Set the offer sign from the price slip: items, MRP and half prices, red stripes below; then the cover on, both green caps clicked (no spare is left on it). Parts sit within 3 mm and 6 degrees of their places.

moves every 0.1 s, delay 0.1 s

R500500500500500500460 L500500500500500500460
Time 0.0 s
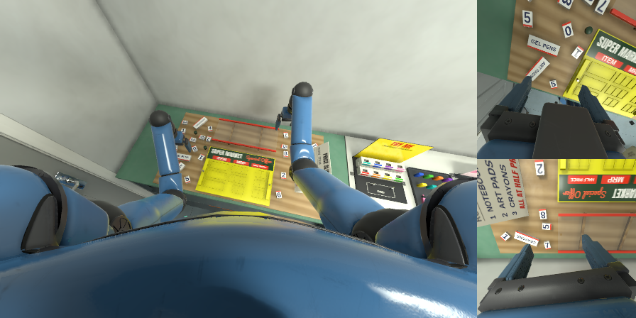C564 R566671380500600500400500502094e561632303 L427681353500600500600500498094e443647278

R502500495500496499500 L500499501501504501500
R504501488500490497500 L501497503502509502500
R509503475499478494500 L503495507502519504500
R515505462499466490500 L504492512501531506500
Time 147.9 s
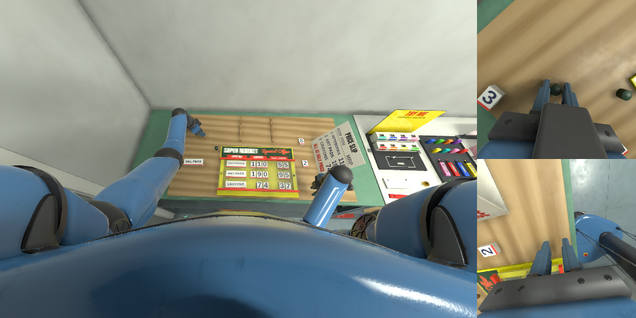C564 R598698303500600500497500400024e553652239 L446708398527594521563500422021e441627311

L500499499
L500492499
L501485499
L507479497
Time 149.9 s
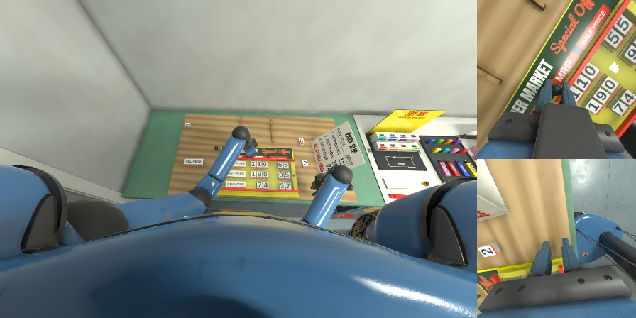C564 R598698303500600500497500400024e553652239 L530697353530595512535501406020e470644279

L556499470500506499500
L555499470499507499500
L555499470499507499500
L553500471500506499500
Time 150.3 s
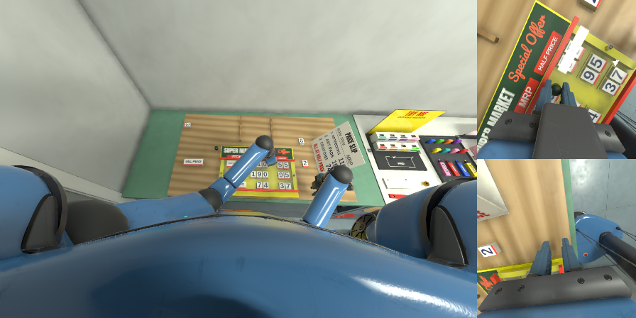C564 R598698303500600500497500400024e553652239 L551697342532594509527500404020e478642278

L549500473500505499500
L541499477500505499500
L532499483500504499500
L522500489
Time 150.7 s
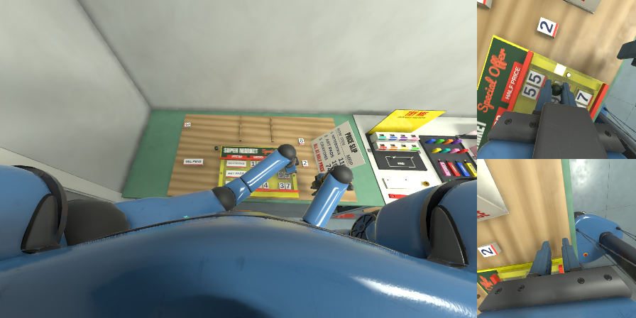C564 R598698303500600500497500400024e552652239 L575697329533594506518500402020e492636278

L513499493500501500500
hold
L501499500
hold
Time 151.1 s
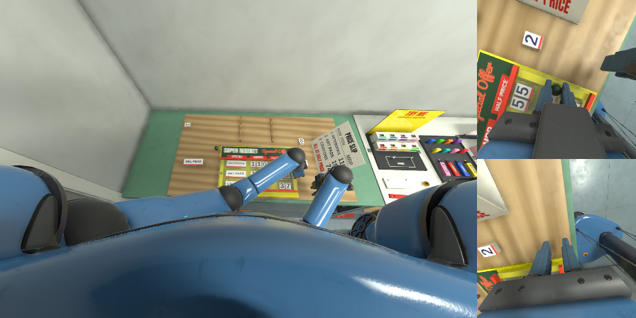C564 R598698303500600500497500400024e553652239 L580697327533594505516500401020e494635279

hold
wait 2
L500502500
L500505500
L500506500
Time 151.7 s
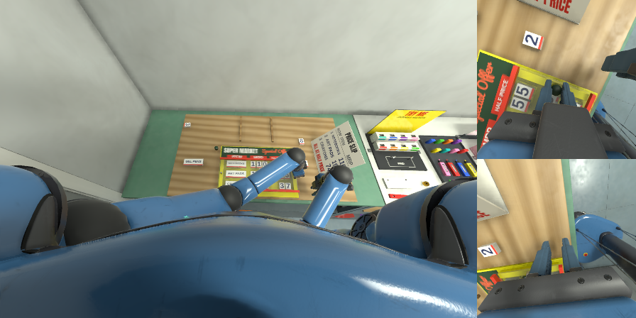C564 R598698303500600500497500400024e553652239 L580698327533594505516500401020e494634279

L500506500
L500505500
L499505500
L500505500
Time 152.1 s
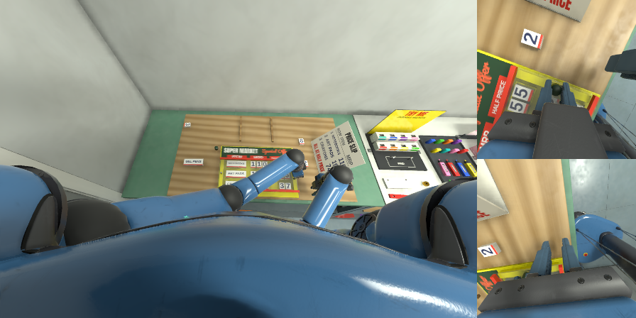C564 R598698303500600500497500400024e553652239 L580701327533594505516500401020e495634279

L500505500
L500505499
L500506499
hold
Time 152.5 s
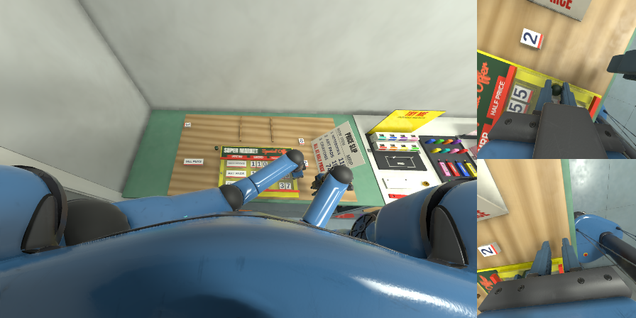C564 R598698303500600500497500400024e553652239 L580701327534594506516500401020e495634280

hold
L500503499
L500501499
L499499499
L499497499
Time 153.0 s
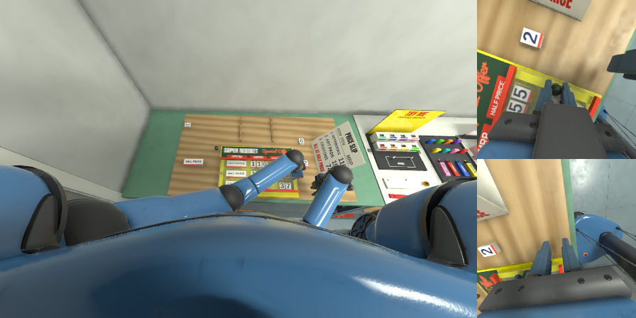C564 R598698303500600500497500400024e553652238 L580701327534594505516500401020e495634279

hold
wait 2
L500498499
L500499499500501500514
hold
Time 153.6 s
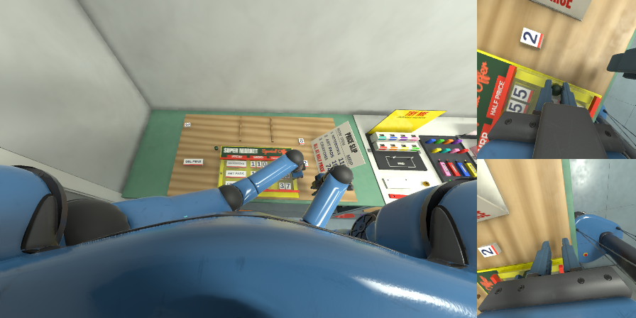C564 R598698303500600500497500400024e553652238 L580701327534594505516500401020e494634279

hold
hold
hold
hold
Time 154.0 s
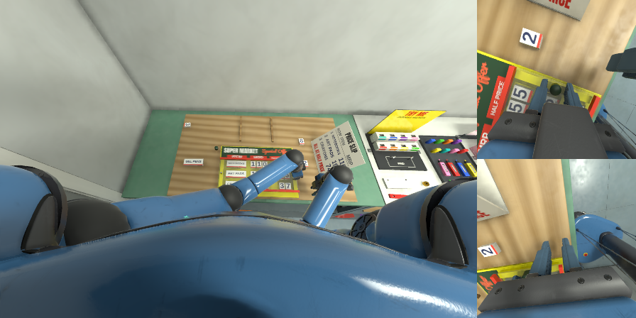C564 R598698303500600500497500400024e553652239 L580701327534594505515500401034e495634279

hold
L500497501
L500493500
L500491500
L498491500500500500504
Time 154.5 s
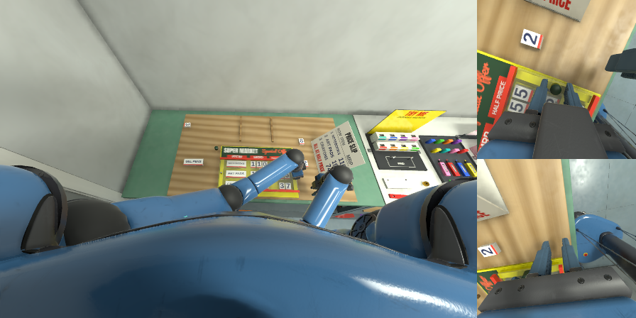C564 R598698303500600500497500400024e553652239 L580699327534594505516500401034e494634279

L493493503500500501500
L485497506500501502500
L471499512500502502500
L457500517500503504500
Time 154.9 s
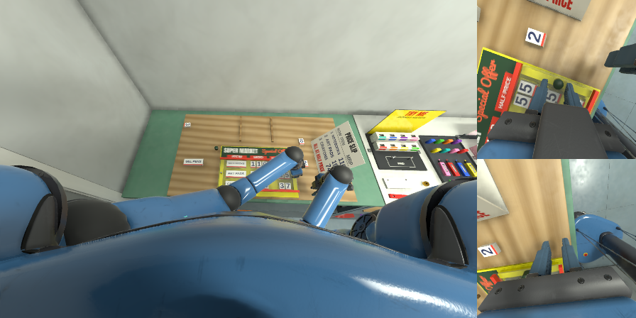C564 R598698303500600500497500400024e552652239 L575697329532595505514500401038e490637279

L448500521500503505500
L445500523501503505500
L443501523501504505500
L443501523500504506500
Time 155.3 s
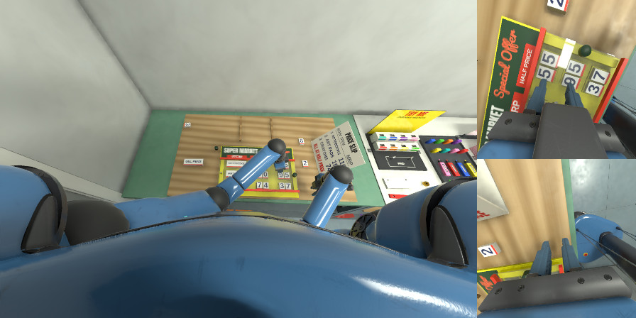C564 R598698303500600500497500400024e553652239 L552697338526596504510502400038e479642279

L444501523500504506500
L444501524500504506500
L443501524500504506500
L443500524500504506500
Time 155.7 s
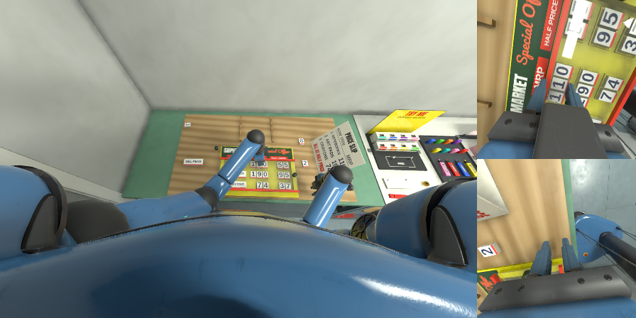C564 R598698303500600500497500400024e553652239 L527697348518598503503502400038e470644281

L443501523500504506500
L443501523500503506500
L443500524500503506500
L444500524499504506500
